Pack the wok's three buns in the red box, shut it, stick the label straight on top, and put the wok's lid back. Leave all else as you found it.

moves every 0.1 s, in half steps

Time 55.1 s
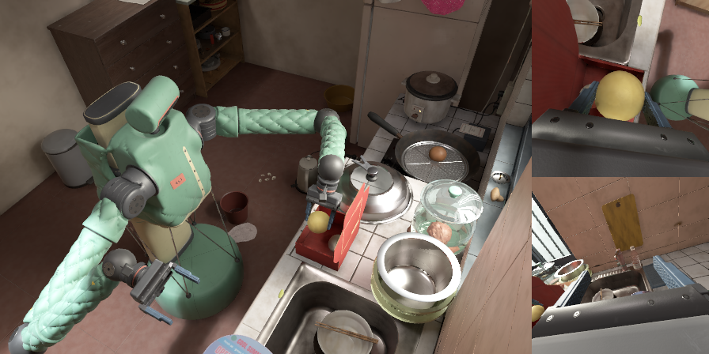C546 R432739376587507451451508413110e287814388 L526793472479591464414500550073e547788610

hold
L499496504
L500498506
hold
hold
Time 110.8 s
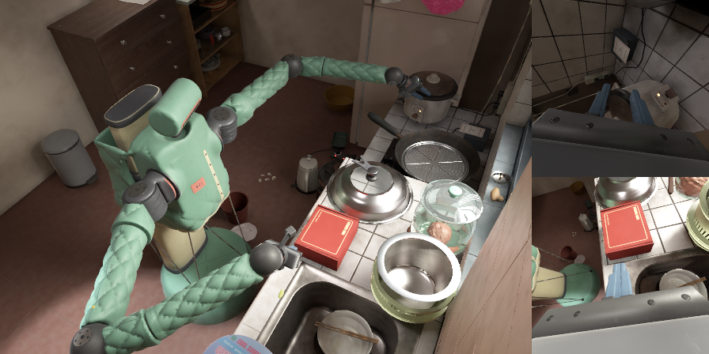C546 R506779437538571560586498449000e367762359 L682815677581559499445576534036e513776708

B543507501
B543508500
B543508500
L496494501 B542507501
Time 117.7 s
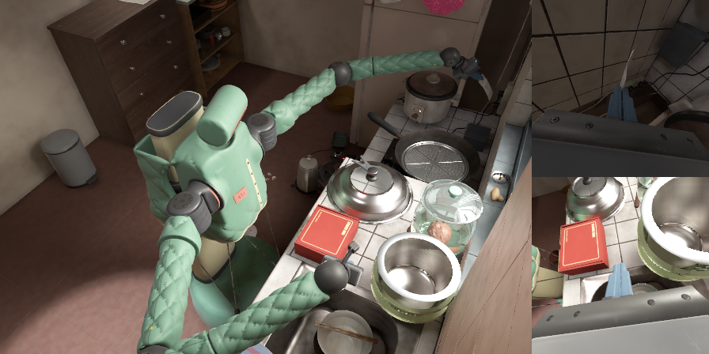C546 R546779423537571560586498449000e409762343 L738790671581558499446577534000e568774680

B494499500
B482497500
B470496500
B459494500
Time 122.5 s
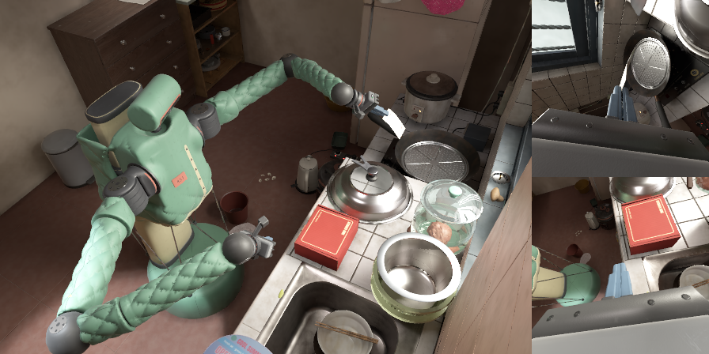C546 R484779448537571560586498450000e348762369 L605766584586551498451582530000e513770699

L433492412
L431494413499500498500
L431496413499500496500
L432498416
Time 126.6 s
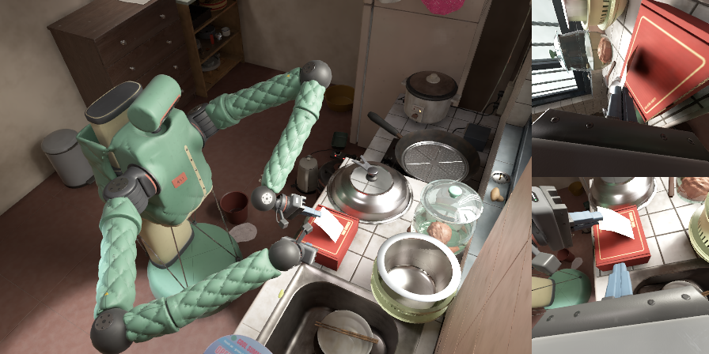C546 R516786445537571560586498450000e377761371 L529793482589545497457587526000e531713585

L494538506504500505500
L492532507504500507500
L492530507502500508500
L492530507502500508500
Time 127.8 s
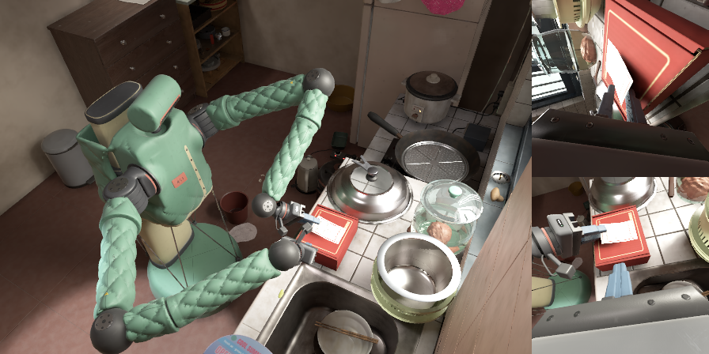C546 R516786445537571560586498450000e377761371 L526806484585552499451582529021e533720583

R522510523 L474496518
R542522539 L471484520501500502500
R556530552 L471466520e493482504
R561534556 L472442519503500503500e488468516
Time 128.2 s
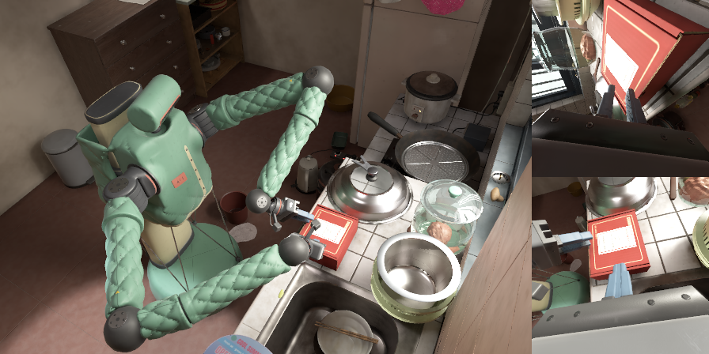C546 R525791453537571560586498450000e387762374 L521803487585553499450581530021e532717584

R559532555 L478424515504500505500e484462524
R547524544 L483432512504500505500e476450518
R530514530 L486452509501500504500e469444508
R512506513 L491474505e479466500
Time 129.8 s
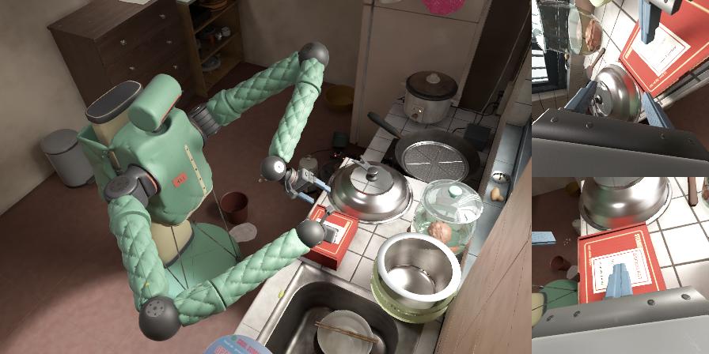C546 R536804476537571560586498450000e407765381 L531785498576565494436576511080e531711617

R497524524 L570478543470488518500e512552607
R499522509 L572476542469488516500e509556602
R499518503 L570478543469488516500e505558595
R498510501 L570480543472488517500e500552588
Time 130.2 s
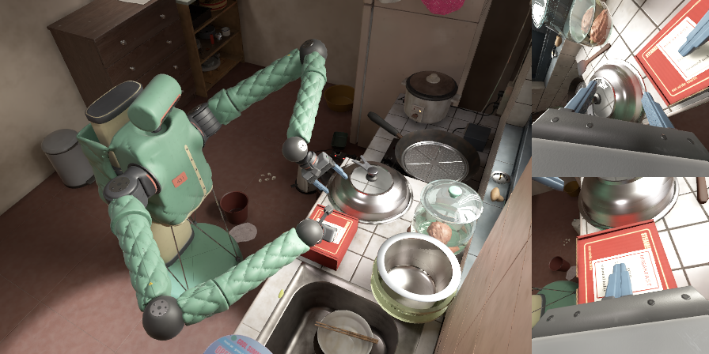C546 R536809480537571560586497449000e408767381 L546781507568572485426567488080e533721640

L571478545470488518500e495552585
R501504502 L564484543469490516500e493554578
R501500502 L558488545469488516500e490552574
R501494502 L553492548470488518500e487552571
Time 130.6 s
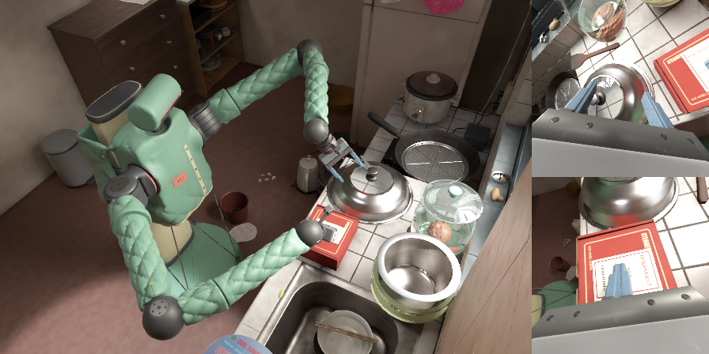C546 R536809480537571560586497449000e408767381 L561778517560576474420551468080e530732659

R499488503500500500540 L548494552470488518500e484552570
R498482501500500500540 L540500555471488515500e483552566
R496480499500500500540 L534502554469488516500e480552563
R496488499500500500540 L532506555470488518500e477552562
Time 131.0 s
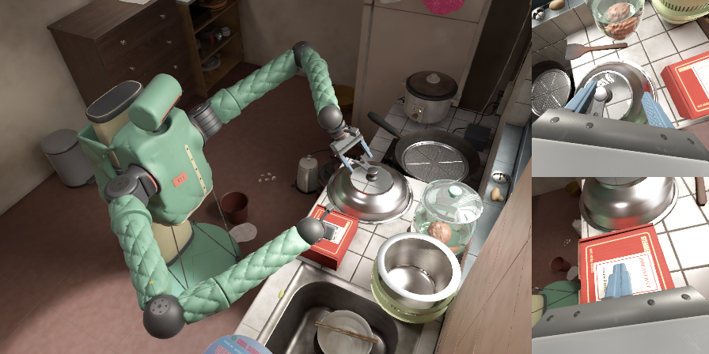C546 R537807481537571560586498450000e408765381 L573778530552576460419529449080e525743676

R497496499500500500540 L532508555470488518500e474550558
R499504498500500500540 L531510551473490515500e474544552
R497512499500500500540 L528510548475490514500
R497516499500500500530 L520504536480492510500
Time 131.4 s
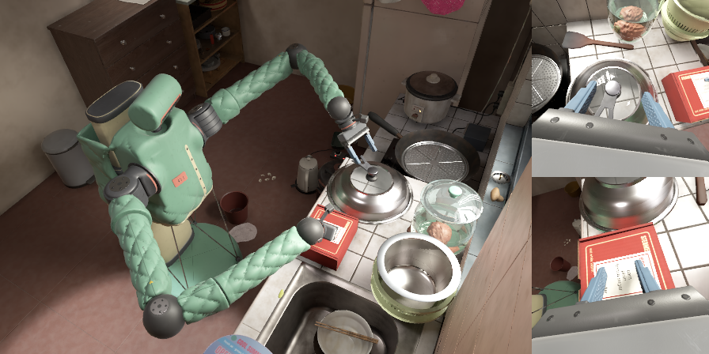C546 R537808480537571560586498449059e408766381 L580781541546573449421507439080e518753690

R496518499 L512500526486494509500
R497510499 L504498511
R497508499500500500500 L499498503498500501500
R497500497
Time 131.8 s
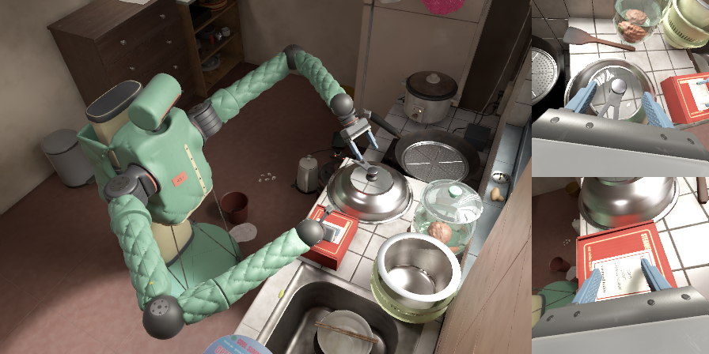C546 R537809480537570560586498449070e408768381 L582781545545571445423500437080e516756694

R495490497
R494480495
R495474497
R496480499
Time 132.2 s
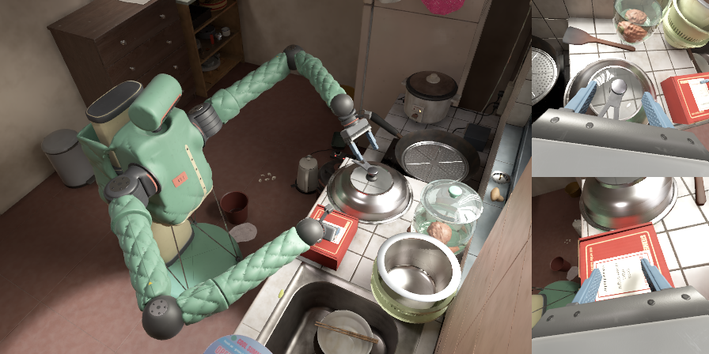C546 R536807480537571560586498449070e408766381 L582781545545571445423500437080e515756694

Re508494504
hold
hold
R497498499
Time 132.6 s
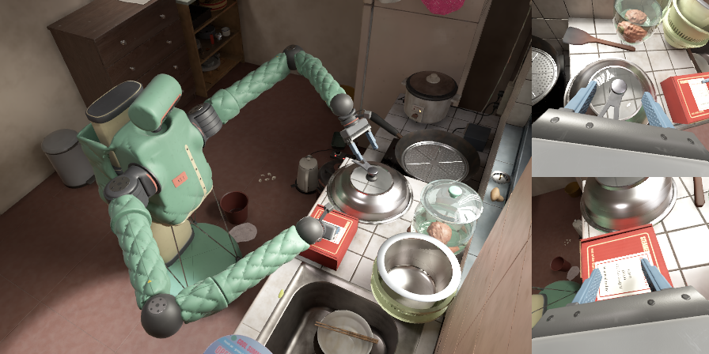C546 R536806480537571560586498449070e408764381 L582781545545571445423500437080e515756694

L497496499
R497498497 L497496497
hold
L495496497
hold
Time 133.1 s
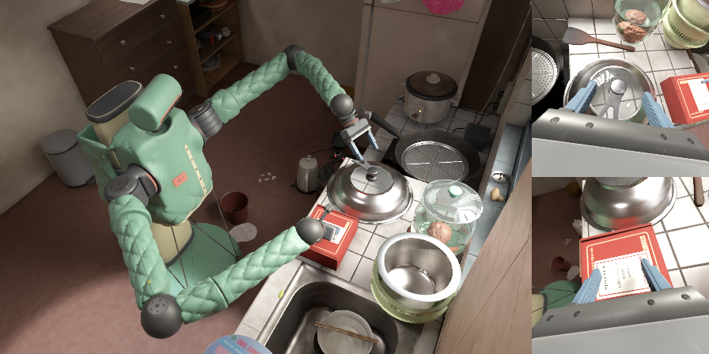C546 R536806479537571560586498450070e407765381 L582781545545571445423500437080e516756693

R496496499
L497496499
R494490495 L501504496
R488478489 L503520491
R478458477 L507542483
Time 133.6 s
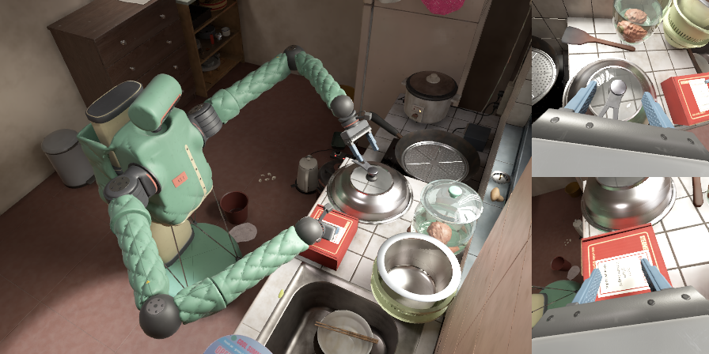C546 R536805479537571560586498450070e406764380 L582782544545571445423500437080e516756693

R466438465 L513566475e524502469
R453432450 L518574469
R442438436 L518562469
R441450431 L517546474
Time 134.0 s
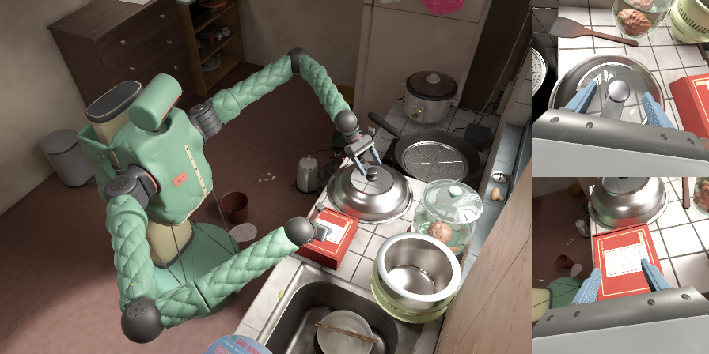C546 R526792468537571560586498449070e394761376 L586798538545571445423500437080e520757688

R440452429e433500479 L516534478
R448462441e445496486 L510520484500500500460
R462472459 L504506492500500500460
R478484477 L499500498500500500460
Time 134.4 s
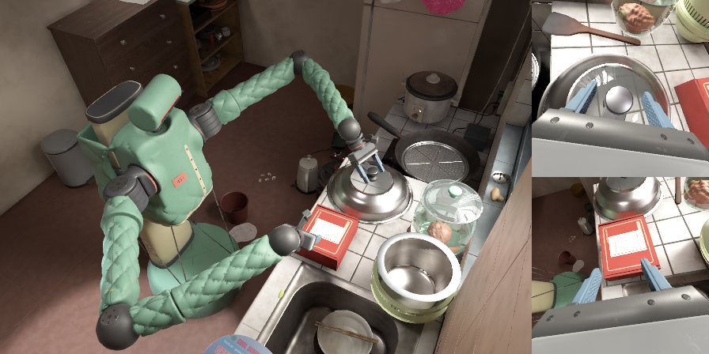C546 R516784456537571560586497449070e380759372 L589803535545571445423500437070e523758684

R491492490 L498496501500500500460
L498496501500500500460
L497496499500500500490
L497496499500500500490
L497496499500500500490
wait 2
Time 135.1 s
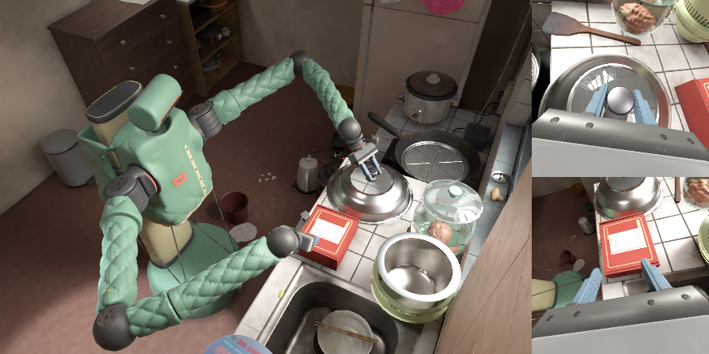C546 R515783454537571560586498449070e379759372 L589803534544571445423500437043e523758684

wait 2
L498480501
L503462503
L521450514
L539450530499500498500e498490501
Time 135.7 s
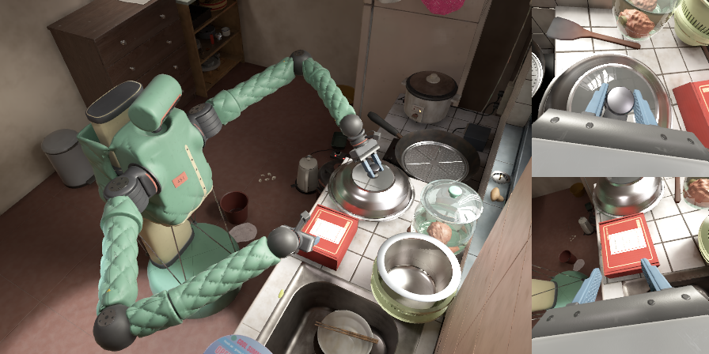C546 R515783454537571560586498450070e379759372 L592798536544571445423499437043e523757685

L560466546e497496503
L579482557e499504503
L587496563e502510499
L589494564e503506497
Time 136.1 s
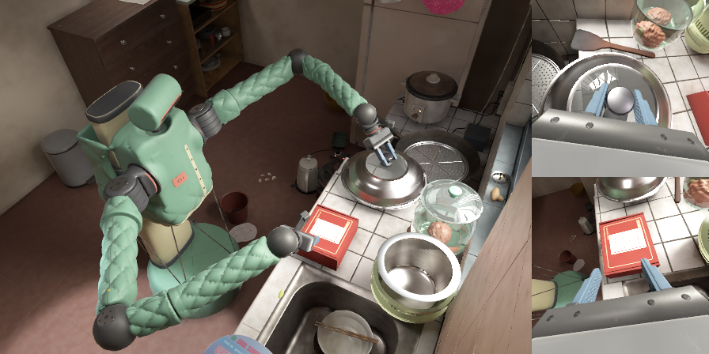C546 R515783455537571560586498449070e379759372 L608795547544571445422500437043e520758688

L589492562
L589490562
L587492563
L587494563
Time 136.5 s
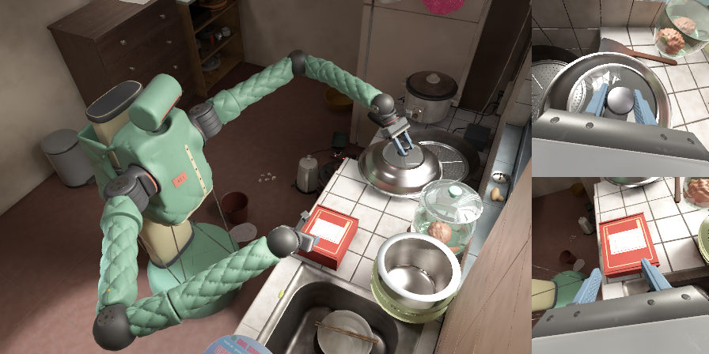C546 R515783454537571560586498449070e379759372 L628795561544571445422500437043e521760688

L588492561e519498473
L586494561
L587492563
L587494563
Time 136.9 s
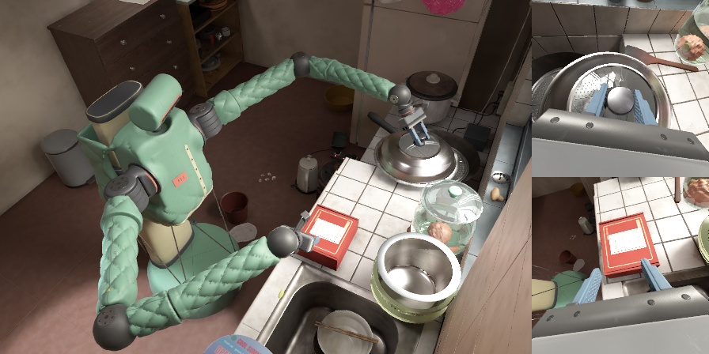C546 R515783454537571560586498449070e379759372 L648795575544571445422500437043e523761684

L586492561
L589492562
L588494561e539504436
L580500557
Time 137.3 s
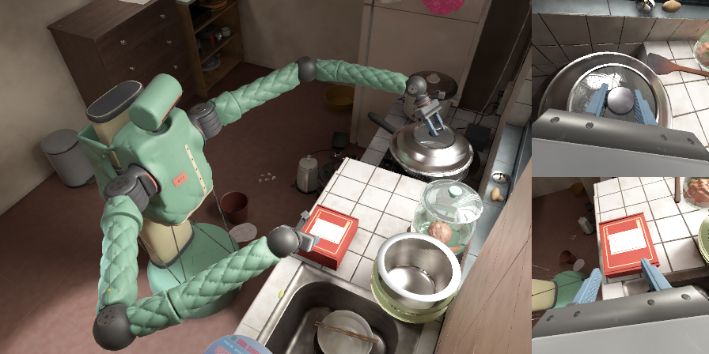C546 R515783454537571560586498449070e379759372 L667795588544571445422499437043e529762676

L565520549
L544548534
L523572520
L506582506
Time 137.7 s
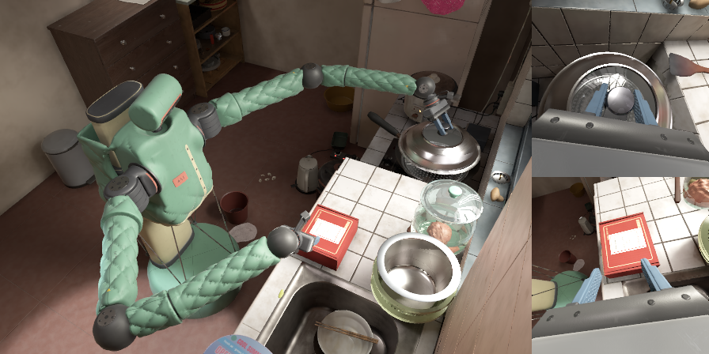C546 R515783454537571560586498449070e379759372 L679803596545570445422500437043e533767668

L497570499
L495546497
L494528500
L494522500502500499537
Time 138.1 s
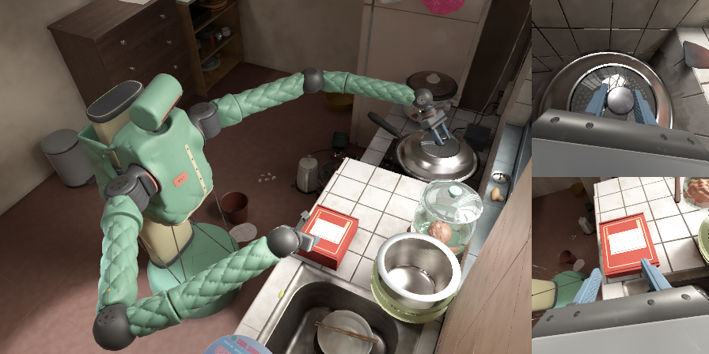C546 R515783454537571560586498450070e378759372 L679819596545570445423500437043e534772668

L496510499
hold
hold
hold
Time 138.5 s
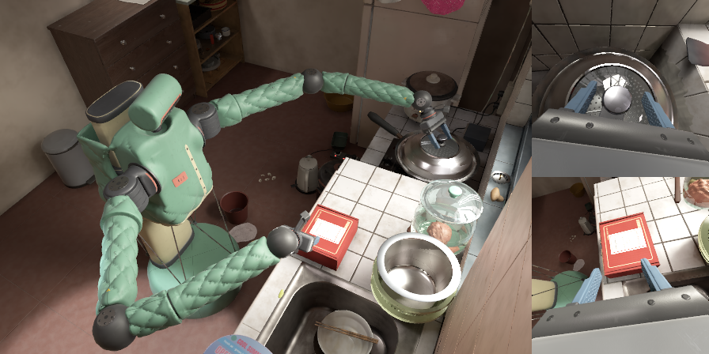C546 R515783454537571560586498450070e379759372 L679820596545571445423500437080e534773668

hold
hold
hold
hold
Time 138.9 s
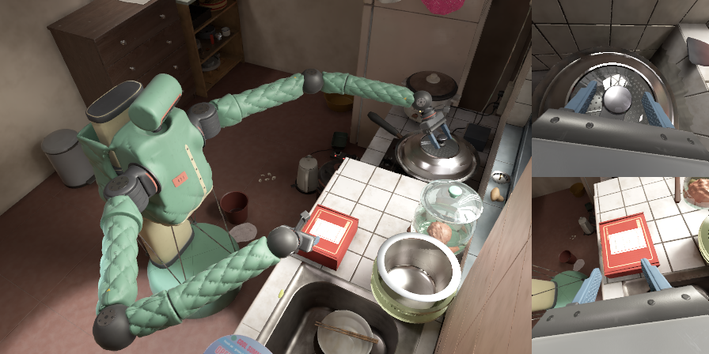C546 R515783454537571560586498450070e379759372 L679821596545571445423500437080e534773668

hold
L496494501
hold
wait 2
L491480505
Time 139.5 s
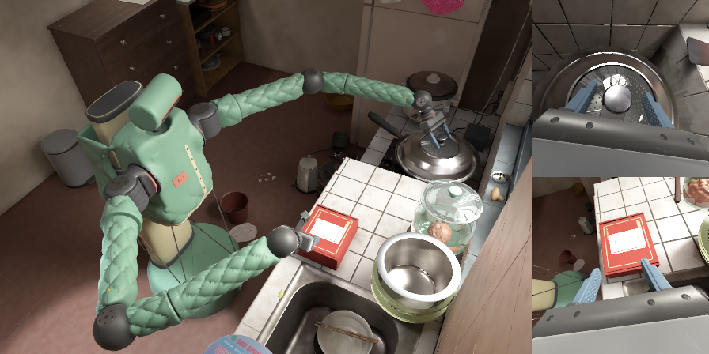C546 R515783454537571560586498450070e379759372 L679820596545571446423500437080e534773668

L485460513
L476434524e492476513
L468416533
L466404538
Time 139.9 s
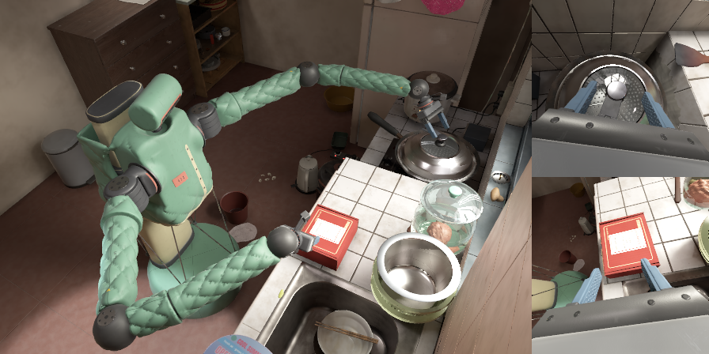C546 R515783455537571560586498450070e379759372 L674806602545571446423501437080e530768675

L468402537
L469404535
L470410532
L474428525
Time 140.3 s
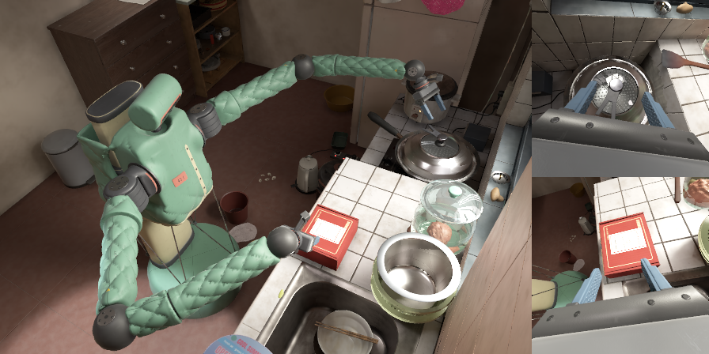C546 R515783454537571560586498449070e379759372 L668787609545571446423501437080e525763683

L482450516
L490474507
hold
L497496499
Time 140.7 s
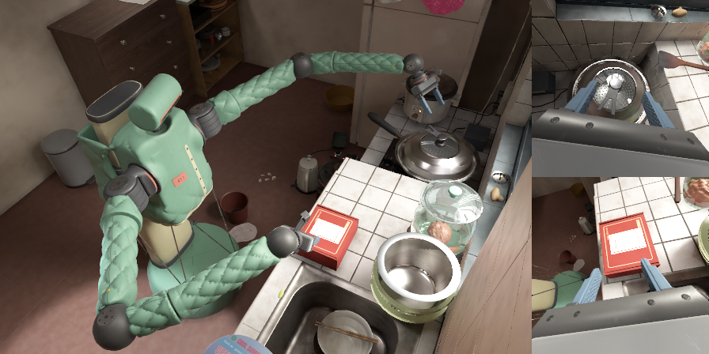C546 R515783454537571560586498449070e379759372 L666783611545571446423500437080e523761685

hold
hold
hold
hold
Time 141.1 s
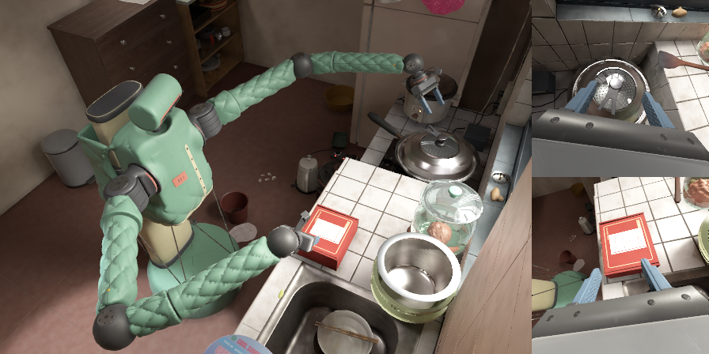C546 R515783455537571560586498450070e379759372 L666783611545571446423500437080e523761685

hold
hold
hold
hold
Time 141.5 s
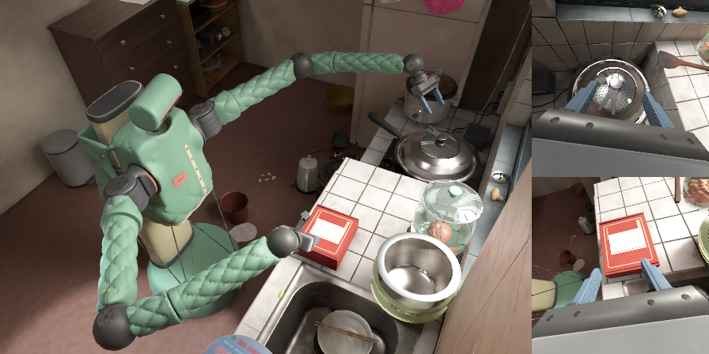C546 R515783454537571560586498450070e379759372 L666783611545571446423500437080e523761685

done
